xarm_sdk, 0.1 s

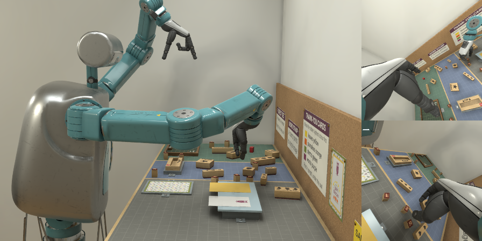R 599 -159 953, 0 0 -100, -2 100 0, 16, tips 15 24 124, 15 69 125, 6 43 75. L 440 99 1275, 0 0 -100, -100 0 0, 72, tips 15 12 123, 16 -106 124, 6 -43 74. Base. Camera 183 -1416 1276, 17 97 -16, 99 -17 0
right.set_servo_cartesian([599.0, -159.2, 953.3, -179.9, -0.3, -178.8])
right.set_gripper_position(146)
right.move_thumb(15.0, 24.4, 124.0)
right.move_index(15.2, 68.6, 125.0)
right.move_middle(6.2, 43.2, 74.8)
left.set_servo_cartesian([440.4, 98.7, 1275.1, 179.9, 0.1, -90.0])
left.set_gripper_position(635)
left.move_thumb(15.2, 12.3, 123.0)
left.move_index(15.7, -105.5, 123.8)
left.move_middle(5.9, -43.3, 74.2)
base.move(0.0, 0.0, 0.0)

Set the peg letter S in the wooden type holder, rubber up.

right.set_servo_cartesian([603.1, -153.8, 926.3, -179.8, 0.2, -175.8])
right.set_gripper_position(149)
right.move_thumb(14.7, 24.1, 124.0)
right.move_index(14.9, 68.9, 125.0)
right.move_middle(6.1, 43.2, 74.9)
left.set_servo_cartesian([440.1, 98.5, 1275.3, 179.9, 0.1, -90.0])
left.set_gripper_position(634)
left.move_thumb(15.2, 12.0, 123.1)
left.move_index(15.8, -105.7, 124.2)
left.move_middle(6.1, -43.1, 74.5)
base.move(-0.2, 0.1, 0.0)
